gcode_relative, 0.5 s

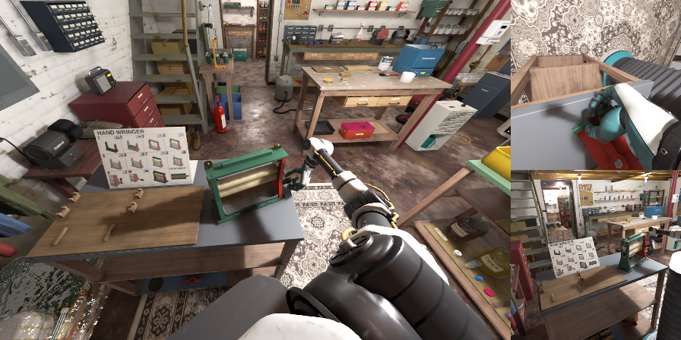R 428 -510 46, 64 49 -59, -71 7 -70, 34, tips 15 22 124, 24 72 125, 6 71 125, -10 40 63, -21 39 58. Base. Head -35 43. Camera 77 -53 674, 57 -41 -71, -57 -82 2

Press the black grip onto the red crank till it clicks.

G91 G1 X0.1 Y-2.7 Z-0.7 A0.7 B-0.2 C-2.6 S34.7
M100 (ring) 0.1 -0.1 2.7
M100 (little) 0.2 0.7 0.9
